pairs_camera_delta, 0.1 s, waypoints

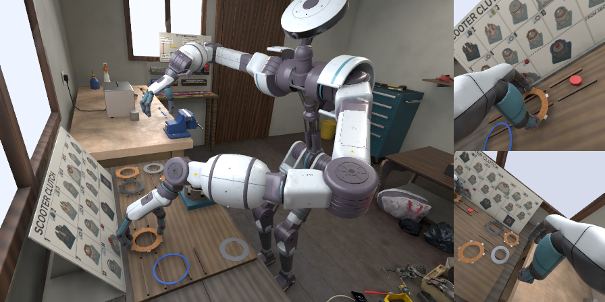R -317 -187 1154, -7 90 43, -85 17 -51, 86, tips 22 5 153, 30 111 155, 6 112 154. L -263 266 780, -8 90 43, 89 -12 43, 74, tips 22 -11 153, 30 -103 155, 6 -107 155. Base. Camera 647, 8 -90 -44

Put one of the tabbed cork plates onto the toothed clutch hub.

R: position x=+0 y=+0 z=+0 rotation rx=+0.0 ry=+0.1 rz=+0.1 grip=-1 thumb thumb_x=+0 thumb_y=+0 thumb_z=+0 index index_x=+0 index_y=+0 index_z=+0 middle middle_x=+0 middle_y=+0 middle_z=+0 | L: position x=+3 y=-19 z=-6 rotation rx=+0.2 ry=+0.1 rz=-0.5 grip=-15 thumb thumb_x=+1 thumb_y=-14 thumb_z=-1 index index_x=+0 index_y=+8 index_z=+0 middle middle_x=+0 middle_y=+6 middle_z=-1 | base forward=+0 left=+0 turn_left=+0.0
